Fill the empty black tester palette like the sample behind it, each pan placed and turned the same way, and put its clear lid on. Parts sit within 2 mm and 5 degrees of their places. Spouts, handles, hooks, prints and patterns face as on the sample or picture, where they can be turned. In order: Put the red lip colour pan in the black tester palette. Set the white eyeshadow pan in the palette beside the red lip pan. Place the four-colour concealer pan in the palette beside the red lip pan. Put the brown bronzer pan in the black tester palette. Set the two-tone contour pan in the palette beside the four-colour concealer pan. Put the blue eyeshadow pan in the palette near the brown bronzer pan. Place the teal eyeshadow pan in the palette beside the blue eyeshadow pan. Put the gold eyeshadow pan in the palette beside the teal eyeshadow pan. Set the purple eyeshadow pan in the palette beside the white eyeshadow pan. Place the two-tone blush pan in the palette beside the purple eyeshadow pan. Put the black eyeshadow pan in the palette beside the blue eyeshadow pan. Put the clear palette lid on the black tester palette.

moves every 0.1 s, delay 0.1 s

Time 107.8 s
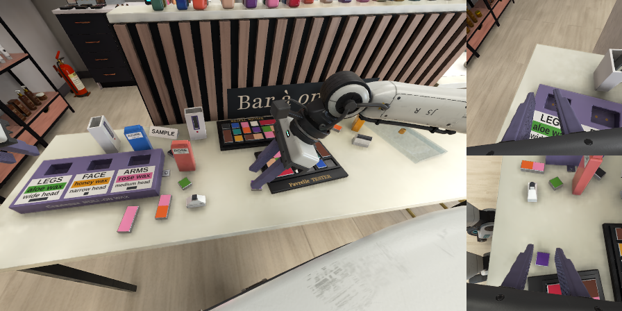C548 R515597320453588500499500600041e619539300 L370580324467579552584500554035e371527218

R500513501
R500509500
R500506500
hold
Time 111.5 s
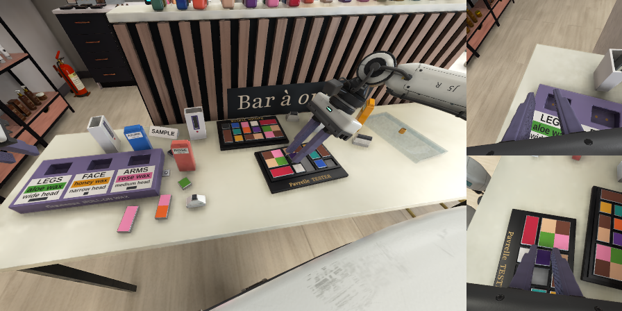C548 R544597340454588489475499597028e625537291 L370580324467579551584500554035e370527218

R500504500
hold
R500501500500500500510
R500500500500500500507
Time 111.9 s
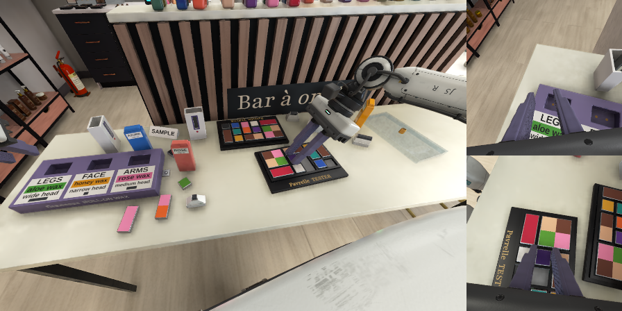C548 R544599340454588489475499597028e625537292 L370580324467579551584500554035e370527218

hold
hold
hold
hold
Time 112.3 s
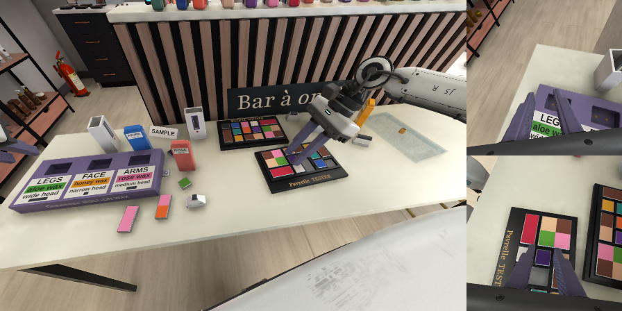C548 R545599340454588489475499597035e625537292 L370580324467579551584500554035e370527218

hold
hold
R499494500
R497487499500498499506
R490480495500493499500
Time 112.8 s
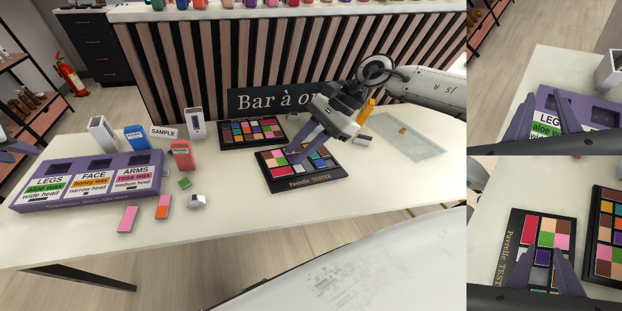C548 R544597340454588489475499597035e625537292 L370580324467579551584500554035e370527218

R481478491500489499500
R470481487500485499500e484496524
R462487483500483499500e476499529
R458492481500482500500e472501531
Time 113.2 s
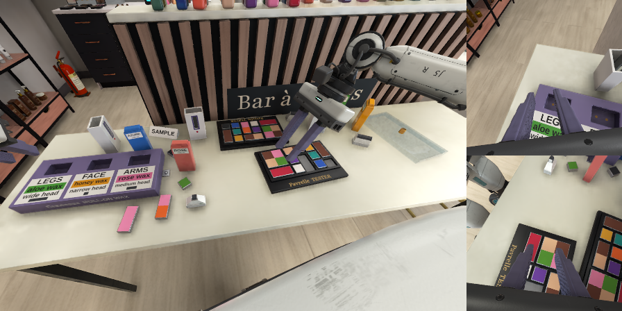C548 R534589335459589481457500590041e620537299 L370580324467579551584500554035e370527218

R457497480500482500500e468502531
R457499481500482499500e466500530
R457500481500482500500
R457500481501482500500
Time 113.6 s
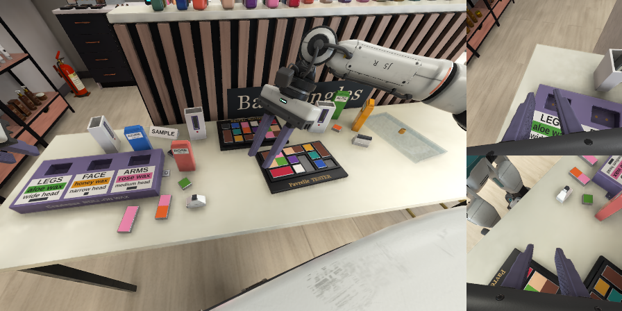C548 R515588327467590470434500575041e606537312 L370580324467579551584500554035e370527218

R458500481501482500500
R458500482501483500500
R457500482501483500500
R457500481501482500500
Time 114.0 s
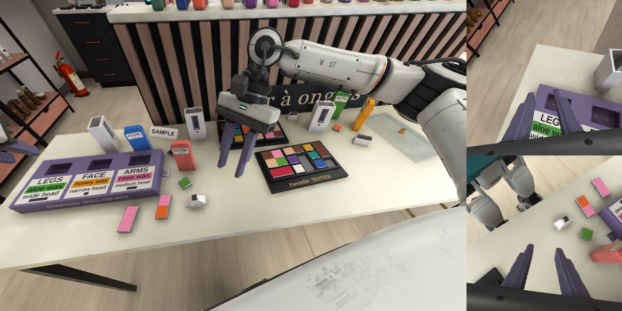C548 R496588318476590464416500554041e587538323 L370580324467579551584500554035e370527218

R458501481501482500500
R458501482501483500500
R458501482501483500500
R458502482501483500500e443494498
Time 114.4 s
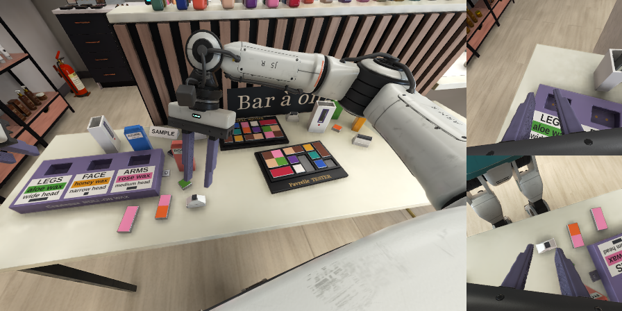C548 R477588310488591460404500529041e562538328 L370580324467579551584500554035e370527218

R458504483501483500500
R463508484501484501500
R469513487501486501500
R480516492501489501500
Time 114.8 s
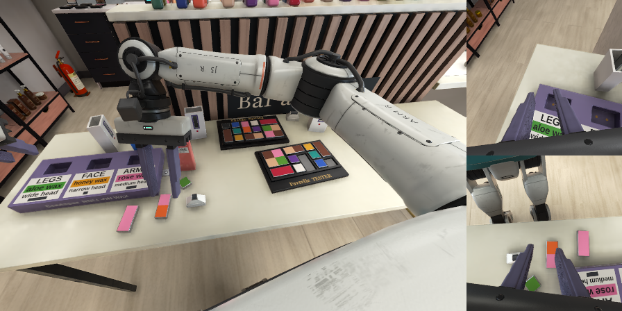C548 R460590303499591459400500504041e538536325 L370579324467579551584500554035e371527218

R489515496501492501500
R496509498
R499503499500499500500
hold
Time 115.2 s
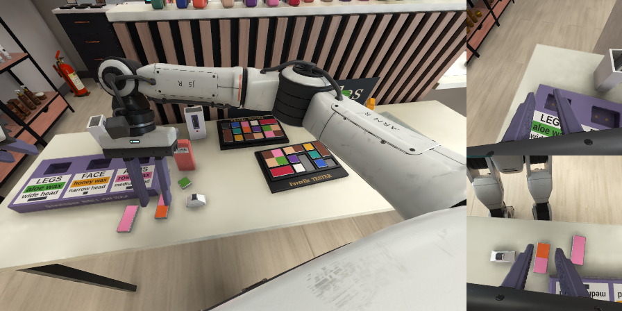C548 R456595301502591459400500494041e529538322 L370579324467579551584500554035e371527218

hold
R501508501500501500500
R501515502
R501516501500501500500
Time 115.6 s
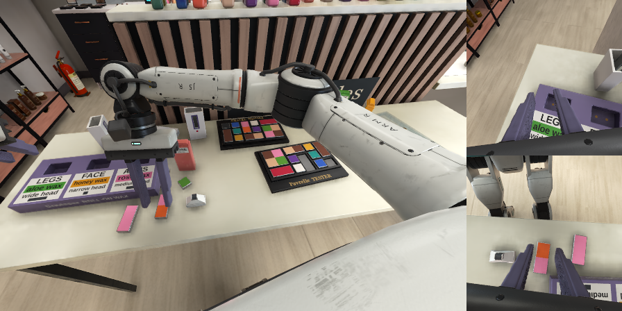C548 R456597301502591459400500494041e529539322 L370579324467579552584500554035e370527218

R500513500
R500509500
R500506500
hold
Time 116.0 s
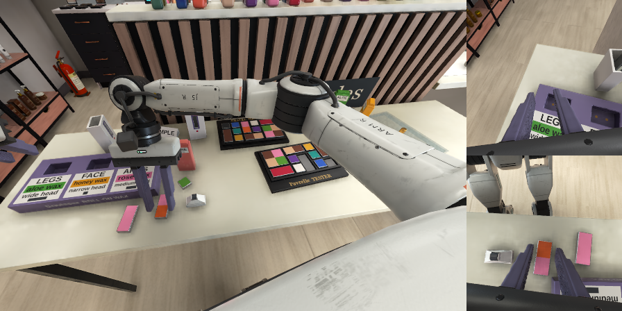C548 R456603301502591459400500495041e530542322 L370579324467579551584500554035e371527218

hold
R500500500500500500483
hold
hold
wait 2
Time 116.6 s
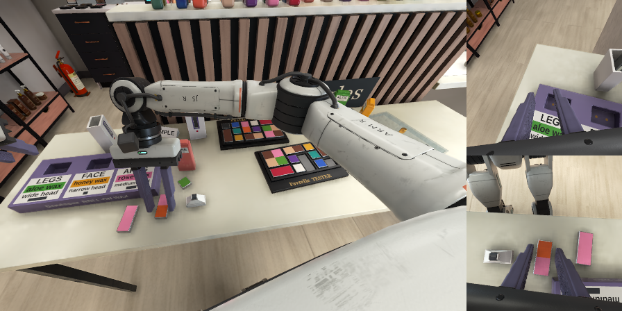C548 R456603301502591459400500495035e530542322 L370579324467579551584500554035e371527218

hold
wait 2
R500493500500501500500
R500487500500503500500
R501482501500508500500
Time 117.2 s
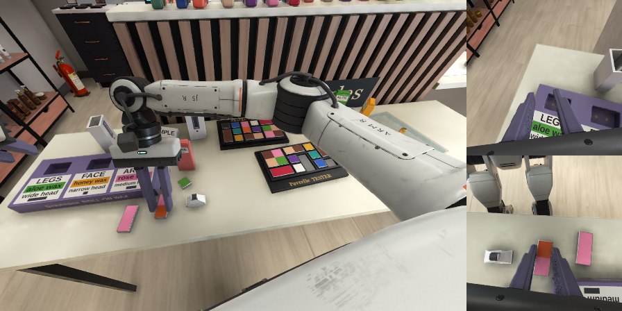C548 R456602301502591459400500496028e530542322 L370579324467579551584500554035e371527218

R503480501500512500500
R506478503500516500500
R509477504500518500500
R513478505500519500500
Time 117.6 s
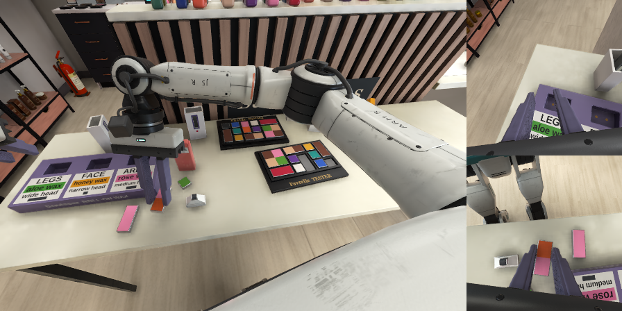C548 R458593302495592460401500513028e536538324 L370579324467579552584500554035e371527218

R516481506499519500500
R519484507499519500500
R521488509500519500500
R523491509500518500500
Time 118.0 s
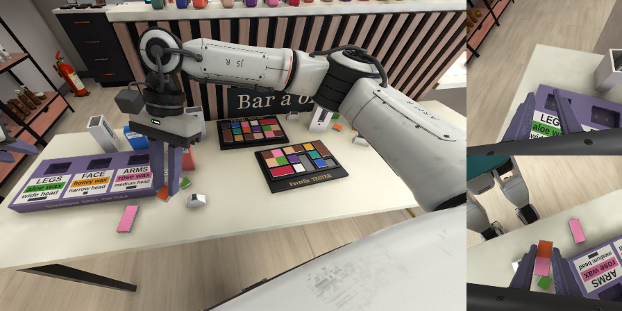C548 R464585304483591463409500541028e550534327 L370579324467579552584500554035e370527218

R524494509499518500500
R524496510499519500500
R525498510500519500500
R525499510500519499500e537496494
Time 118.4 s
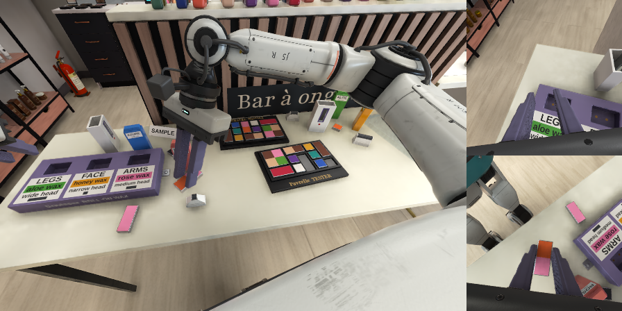C548 R475582309473591470425500566028e567533327 L370579324467579552584500554035e370527218

R525499511500519499500e536494492
R525500511500518500500
R525501510500518500500
R525500510499519499500
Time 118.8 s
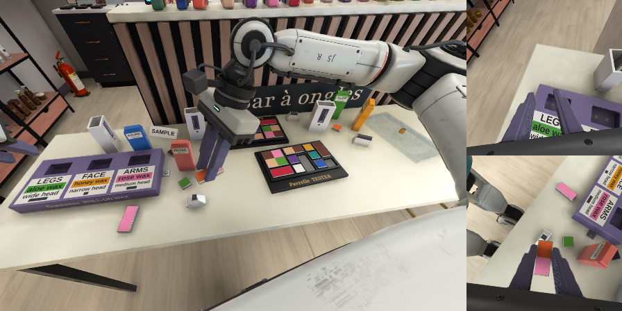C548 R486582313465591479447499585028e583532324 L370580324467579552584500554035e371527218

R525500510499519499500
R525500511500518500500
R525500511500518500500
R526500510500519500500
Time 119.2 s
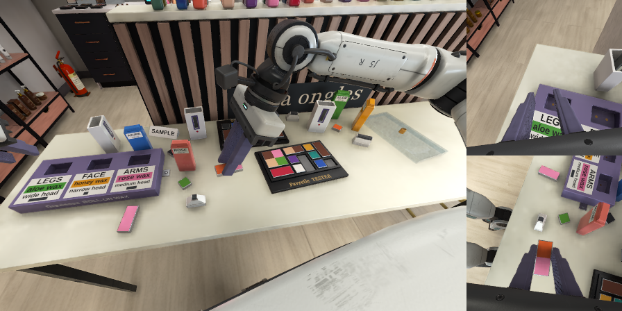C548 R497582318461591489473500596028e597532318 L370580324467579552584500554035e371527218

R526500510500519499500
R526500511500519499500
R526500511500519500500
R526500511500519500500
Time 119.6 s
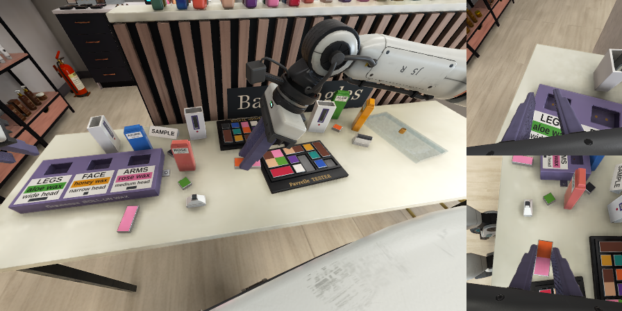C548 R509582323460591501502500600028e609532310 L370580324467579552584500554035e370527218

R526500510500519499500
R526500511500519499500
R527500511500519500500
R527500510500519500500
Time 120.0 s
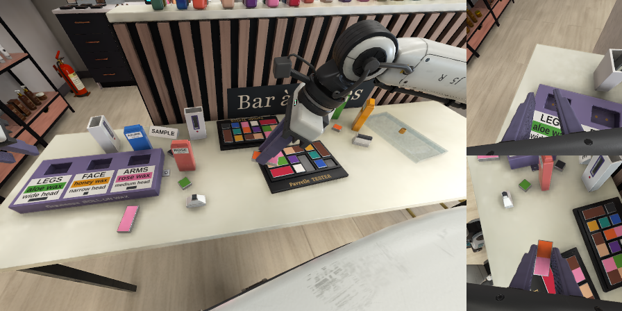C548 R520582328462592513532500595028e618533301 L370580324467579552584500554035e371527218

R527500510500519500500
R527501510500518499500
R527501510500518499500
R527502510500519500500
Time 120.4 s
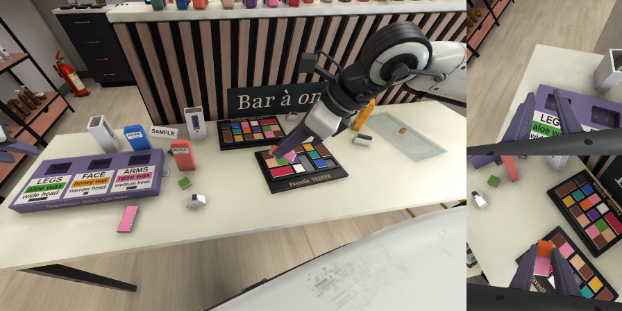C548 R532582332467591523557500582028e625533293 L370580324467579552584500554035e370527218

R527504510501519500500
R526506510500519500500
R526508510500519500500
R525511509500519499500
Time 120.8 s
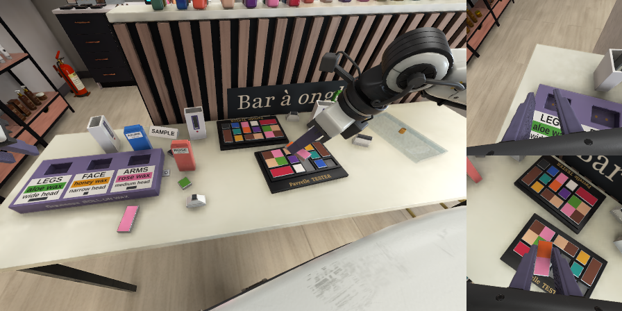C548 R544584337475591532579500562028e629534285 L370580324467579552584500554035e370527218

R523514508500519499500
R517517506500517500500
R512518504500515500500
R507515502501512500500
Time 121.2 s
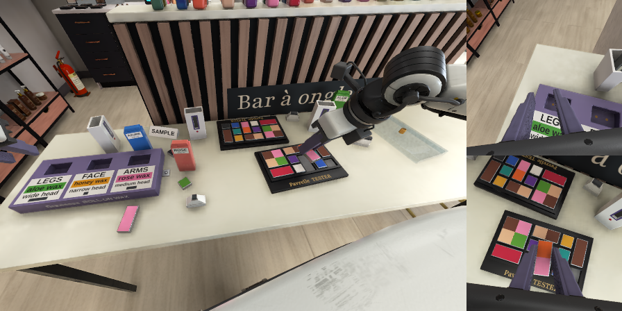C548 R554590340485592537593500538028e631534281 L370580324467579552584500554035e370527218

R503511501500509500500
R501506500
hold
R500500500
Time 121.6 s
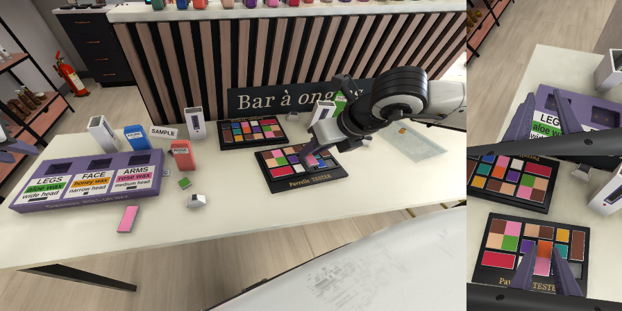C548 R556595341490591539597500524028e630535282 L370580324467579551584500554035e371527218

hold
R500500500
R500504500
R501508500
R501509501
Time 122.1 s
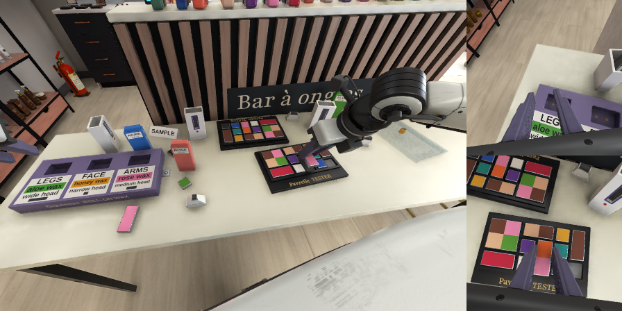C548 R556596341490591539597500525028e630535282 L370580324467579552584500554035e370527218

R500507501
R500505500
R500503500
hold
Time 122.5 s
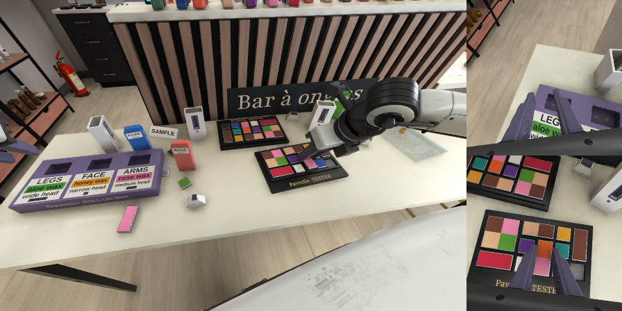C548 R556599341490591539597500525028e630535282 L370580324467579551584500554035e370527218

R500501500500501500510
R500501500500501500507
hold
hold
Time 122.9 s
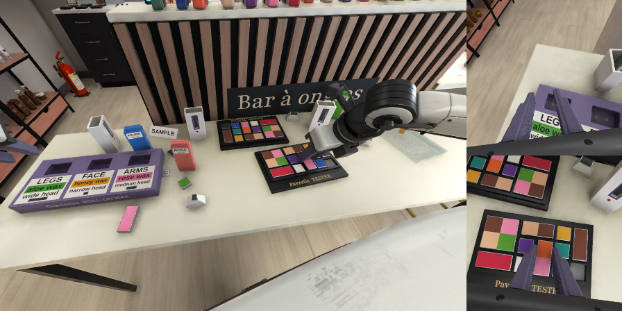C548 R556599341491591539597500524028e630535282 L370580324467579551584500554035e370527218

hold
hold
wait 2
R499493500
R499485500500501500506
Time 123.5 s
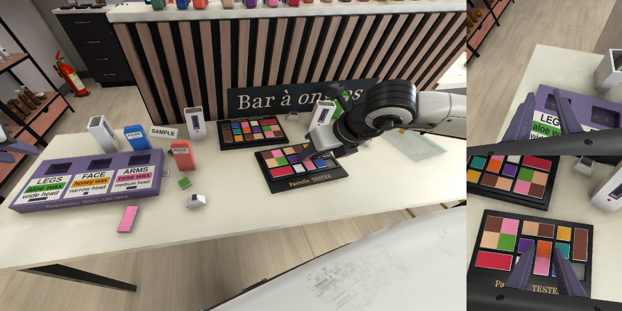C548 R556599341491591539597500524035e630535282 L370580324467579551584500554035e370527218

R496475500500504500500
R490468501499507500500
R479465503498509499500e479492538 Le500500499
R468467505497510499500e467487550
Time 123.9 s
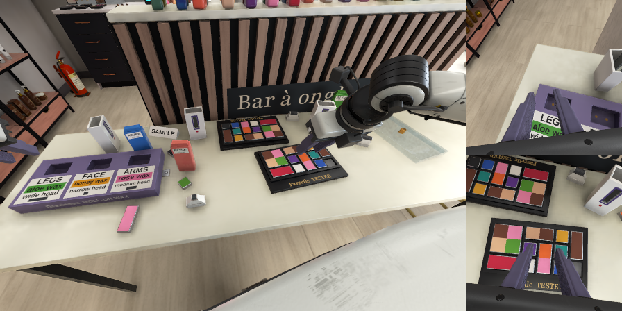C548 R554589341493592539598500518041e628535287 L370580324467579551584500554035e370527218

R459476506497510499500
R453486506497510500500
R451493506498510500500
R450498506498510500500
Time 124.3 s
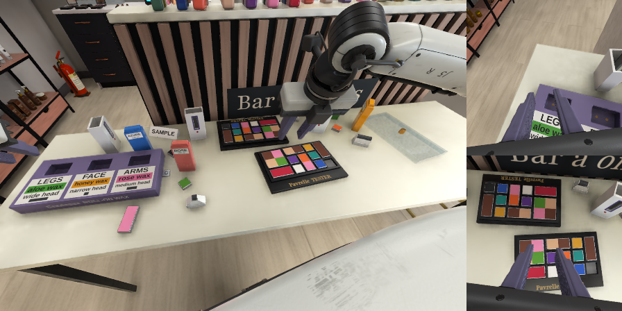C548 R537579343499593536600500503041e610530309 L370580324467579551584500554035e370527218

R449500506498510501500e445490530
R449500506498510501500e445491524
R449500506498510501500
R449501506498510501500e446490513
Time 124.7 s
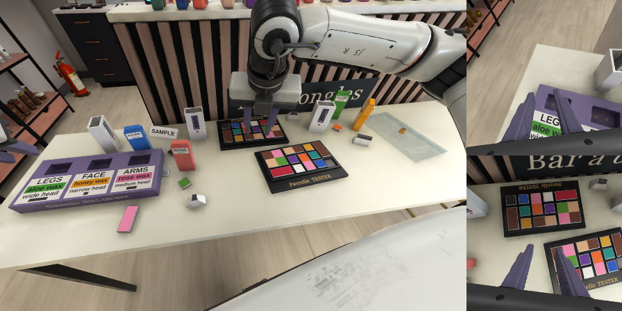C548 R515578346505595532599499487041e585526323 L370580324467579551584500554035e370527218

R449501506498510501500e447484507
R449499506498510501500e447489503
R449500506499510501500
R449501506499510502500
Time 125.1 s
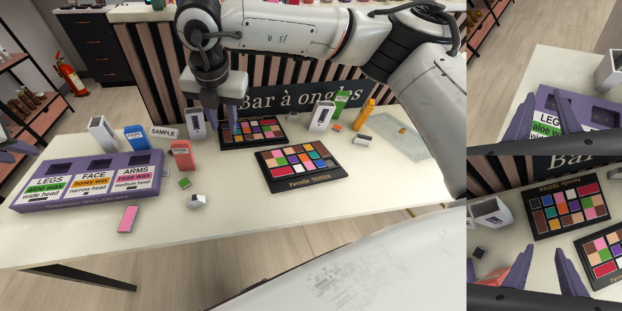C548 R492578349509596527596499471041e560521327 L370580324467579551584500554035e370527218

R449502506498510502500
R450505506498510502500
R451513507499510502500
R454520507499509502500
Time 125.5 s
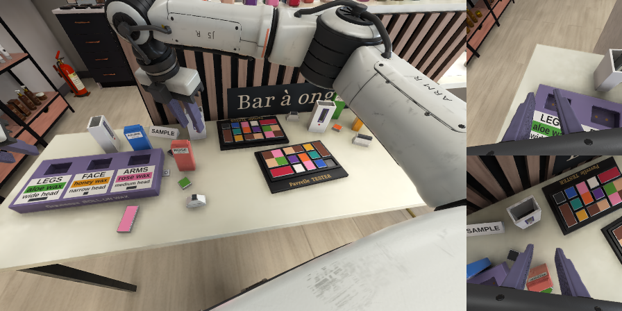C548 R470579351512597522590499456041e535521323 L370580324467579551584500554035e370527218

R464528505499508502500
R476532503499508502500
R488529503500506502500
R495523502500504502500
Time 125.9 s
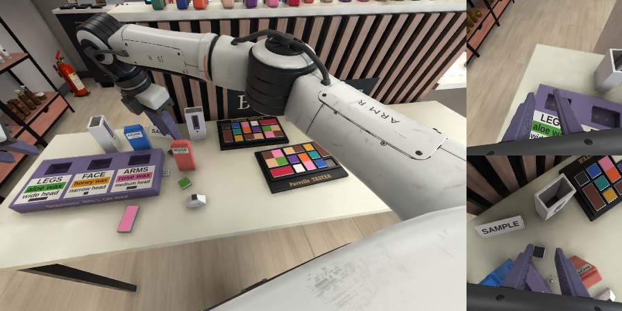C548 R454590352513598517583498444041e515528313 L370580324467579551584500554035e371527218

R498513501
hold
hold
hold
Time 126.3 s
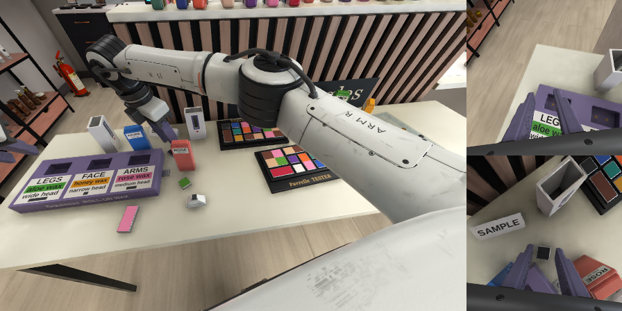C548 R453596353513598516580500441041e514531313 L370580324467579551584500554035e370527218

hold
R500507501
R501514501
R501516501
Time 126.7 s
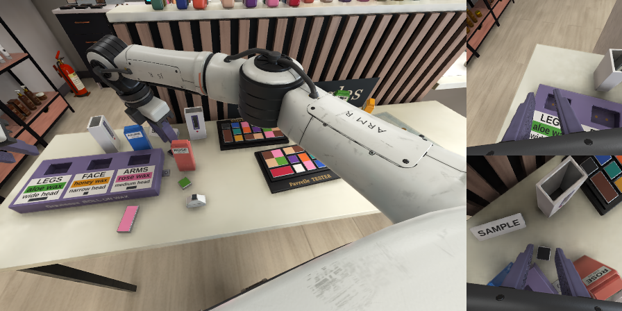C548 R453597353512598517580500441041e514532313 L370580324467579552584500554035e370527218

R501514501
R500510500
R499506499
hold
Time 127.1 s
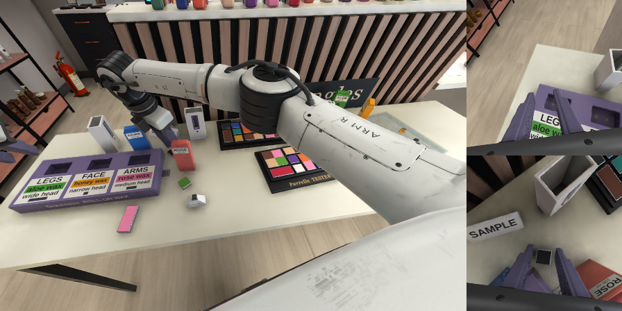C548 R453603353512598517580500441041e514535313 L370580324467579551584500554035e370527218

R500501500
R500500500500500500483
hold
R500500500
hold
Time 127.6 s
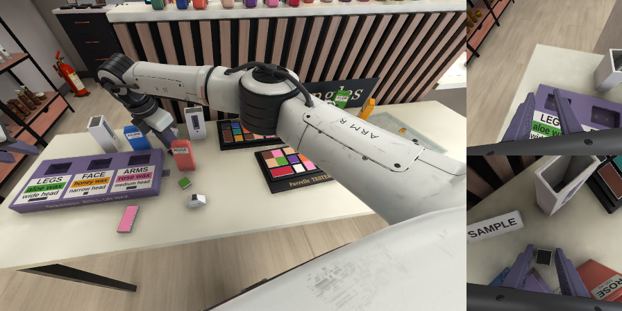C548 R453604353512598517580500441041e514535313 L370580324467579551584500554035e370527218

hold
hold
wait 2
R501493500
R504486501500499500500
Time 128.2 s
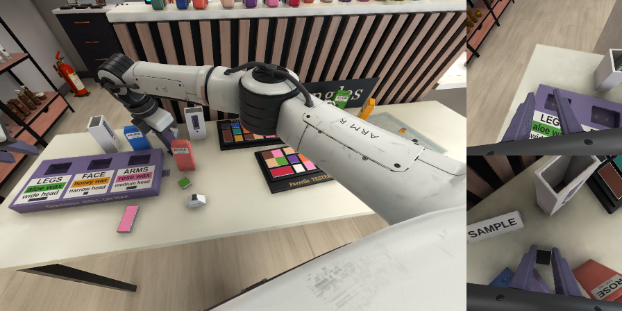C548 R453604353512598517581500441028e514535313 L370580324467579551584500554035e370527218

R514480503500496500500
R526478505500493500500
R539482507499491500500
R548488508499490500500
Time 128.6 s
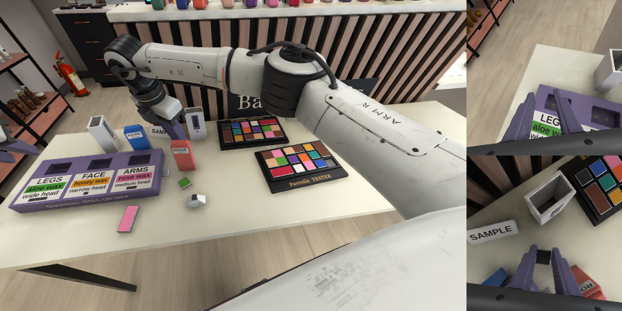C548 R461595355511598518585501447028e523531319 L370580324467579552584500554035e370527218

R552493508499490500500
R552496508499490499500
R552499508499490499500
R552500507499490499500
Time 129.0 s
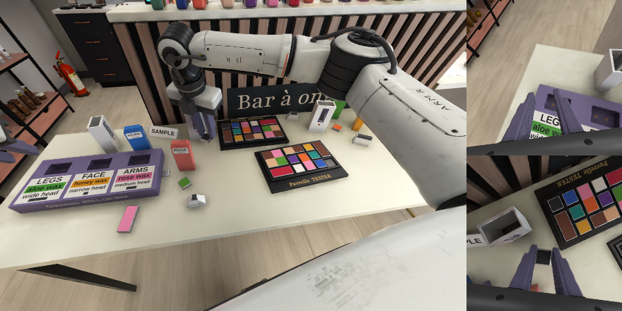C548 R484592358508598519592500461028e548529327 L370580324467579552584500554035e370527218

R552500504500490499500
R553500502500490499500
R553500500499490500500
R552500497499490500500
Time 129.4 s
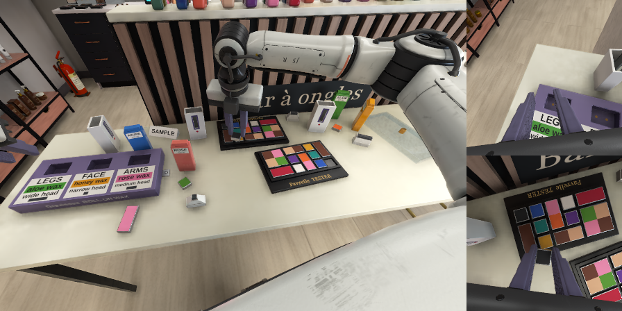C548 R507592360505598521597500476028e573529327 L370580324467579552584500554035e370527218

R552501493500490499500
R552501491500490499500
R551500489499490499500
R550500486499490499500
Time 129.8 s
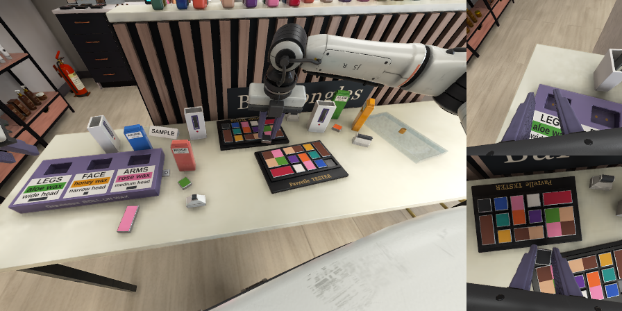C548 R530592357502598521600500492028e596531318 L370580324467579552584500554035e370527218

R549500484499490500500
R549500482499490500500
R549501481499490499500
R548502481500490499500
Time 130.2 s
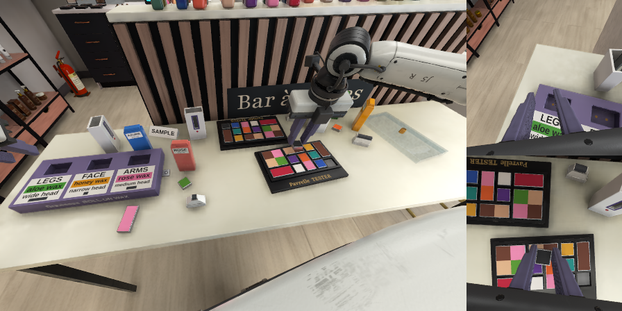C548 R552592350498598521600500508028e617533303 L370580324467579552584500554035e370527218

R545503482500491500500
R540504484499492500500
R530506489499493499500
R520507493500495499500
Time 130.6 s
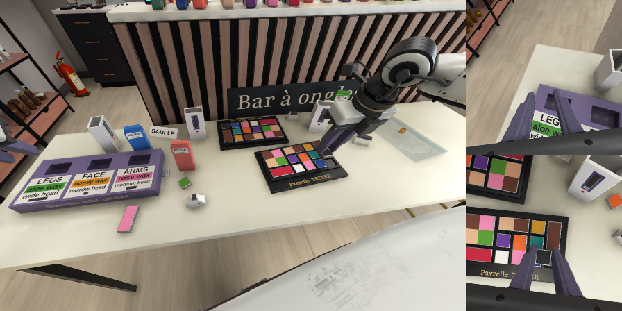C548 R570594343495598520598500521028e630534282 L370580324467579552584500554035e370527218

R510504496
hold
R500500500
hold
